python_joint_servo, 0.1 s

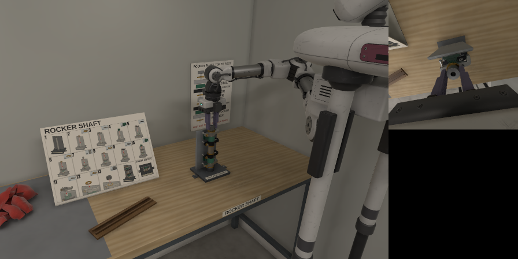R joints 35 109 -86 112 -71 86 71, 652 179 231, 0 0 -100, 10 -99 0, 28. Torso joints 687. Base. Camera -278 735 654, 83 -42 -38, -45 -89 1
arm.servo_j([0.609, 1.904, -1.506, 1.955, -1.238, 1.501, 1.242])
arm.gripper.move(0.028)
torso.move(0.687)
base.move(0.000, 0.000, 0.000)

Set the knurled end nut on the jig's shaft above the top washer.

arm.servo_j([0.606, 1.901, -1.506, 1.953, -1.242, 1.504, 1.758])
arm.gripper.move(0.018)
torso.move(0.686)
